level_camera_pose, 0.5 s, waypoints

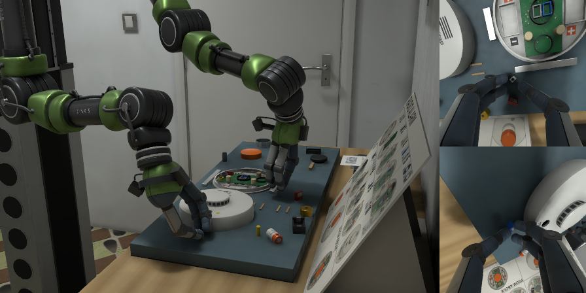R -47 382 779, 48 86 18, 30 -35 89, 1, tips 0 -11 145, 12 11 147, -12 4 145. L 125 370 974, -14 99 -5, 57 12 82, 17, tips 0 18 145, 12 -16 146, -12 -17 147. Base. Camera 431, -1 28 96, 100 3 0
R488595445548586518530465589001t500500500i500500500m500500500 L531592494486599495557512582017t500500500i500500500m500500500 B500500500

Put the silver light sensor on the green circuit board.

R488596445548586518530465589000t500505498i500491496 L531596493486599495550512586017i500501499m500501499
